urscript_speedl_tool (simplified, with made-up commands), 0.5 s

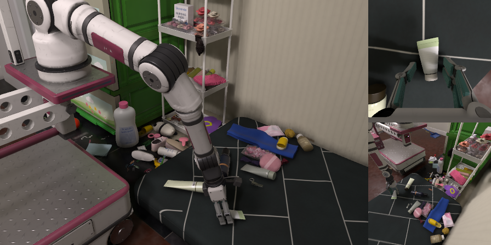R 144 869 812, 30 95 -2, -7 0 -100, 62. Camera 973, 0 52 85, 100 0 0

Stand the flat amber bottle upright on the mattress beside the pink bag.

speedl(in_tool([0.005, -0.009, -0.059, 0.02, 0.02, -0.01]), a=5)
rq_move(123)
